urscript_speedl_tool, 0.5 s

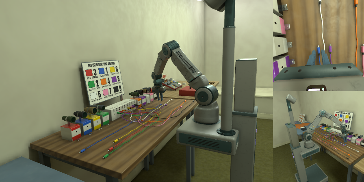R 188 383 1642, 13 97 22, 86 0 -51, 20. Base. Camera 440, -1 18 98, 100 5 0

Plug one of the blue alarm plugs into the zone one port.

speedl(in_tool([-0.018, 0.000, 0.074, 0.00, 0.00, 0.00]), a=5)
rq_move(210)
set_base([0.000, 0.000, 0.000])
